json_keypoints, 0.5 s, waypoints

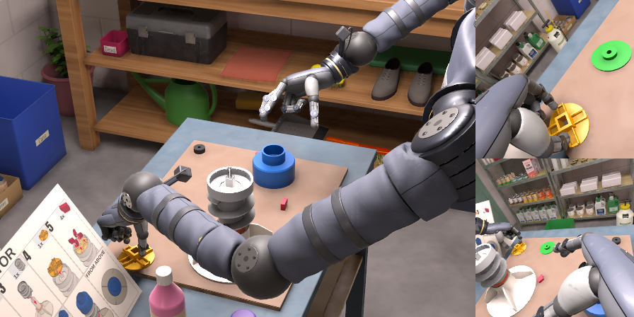R 451 -229 201, 2 82 -57, 100 -2 0, 96, tips 15 -10 124, 23 102 126, 6 103 125, -10 40 66, -21 39 60. L 673 87 50, -3 -6 -100, -89 46 0, 23, tips 15 -20 124, 15 -74 126, 6 -43 75, -10 -41 66, -22 -39 60. Base. Camera 17 1151 1040, 31 -78 -54, -94 -35 -4
{"right": {"points": [448.6, -327.4, 269.7, 392.7, -228.1, 200.6, 508.7, -230.4, 200.9], "thumb": [15.1, -9.5, 123.8], "index": [23.4, 101.7, 125.7], "middle": [6.1, 103.2, 125.4], "ring": [-9.7, 40.0, 66.1], "little": [-21.4, 38.9, 59.9]}, "left": {"points": [677.4, 94.8, 169.8, 654.2, 97.1, 50.2, 692.4, 77.4, 50.1], "thumb": [14.6, -20.3, 124.0], "index": [15.2, -73.6, 125.6], "middle": [6.4, -43.1, 74.5], "ring": [-10.2, -40.5, 66.5], "little": [-21.6, -39.1, 59.9]}, "base": [0.0, 0.0, 0.000]}

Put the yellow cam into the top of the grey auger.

{"right": {"points": [448.7, -327.4, 269.8, 392.7, -228.1, 200.7, 508.7, -230.3, 201.0], "thumb": [15.2, -9.0, 124.1], "index": [23.5, 103.4, 125.1], "middle": [6.1, 103.4, 125.4], "ring": [-9.8, 40.0, 66.1], "little": [-21.6, 38.9, 59.6]}, "left": {"points": [677.3, 94.6, 154.8, 654.0, 96.9, 35.1, 692.4, 77.1, 35.0], "thumb": [14.4, -20.6, 124.0], "index": [14.8, -73.2, 124.8], "middle": [6.3, -43.1, 74.7], "ring": [-10.3, -40.5, 66.6], "little": [-21.1, -38.6, 59.1]}, "base": [0.1, 0.0, 0.000]}
